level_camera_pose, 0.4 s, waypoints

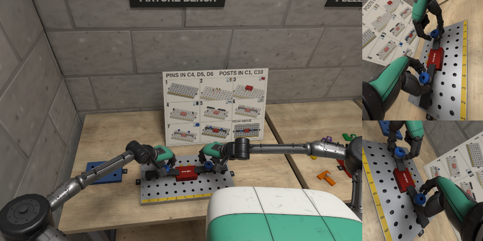R 145 790 527, 2 100 2, -71 0 70, 40, tips 14 19 124, 24 74 126, 7 74 126, -10 41 63, -22 40 57. L -34 793 505, 0 100 0, -71 0 -71, 39, tips 15 -19 125, 24 -74 126, 6 -73 125, -10 -40 65, -21 -39 59. Base. Camera 888, 3 71 70, 100 -4 0
R536698382502600502429500570040t500500500i500500500m500500500r500500500l500500500 L491698376500600500429500429039t500500500i500500500m500500500r500500500l500500500 B500500500

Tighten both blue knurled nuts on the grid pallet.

R536698382501600502402500521040t499500500i500499500r500499502l501500502 L492699376500600500479500402039r500500501
